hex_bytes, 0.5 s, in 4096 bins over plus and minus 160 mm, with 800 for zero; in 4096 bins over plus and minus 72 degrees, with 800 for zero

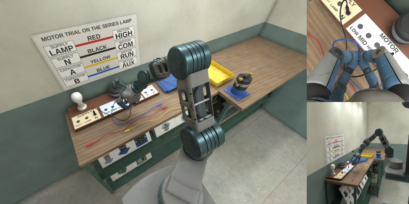R -181 635 558, -59 81 8, 66 42 62, 3, tips 0 -8 155, 9 0 155, 0 14 157, -13 0 157. Base. Camera 748, 0 74 67, 100 0 0

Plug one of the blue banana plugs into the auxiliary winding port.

8E1A0376A81A9D094FFFF800800800800800800800800800800800800800800800
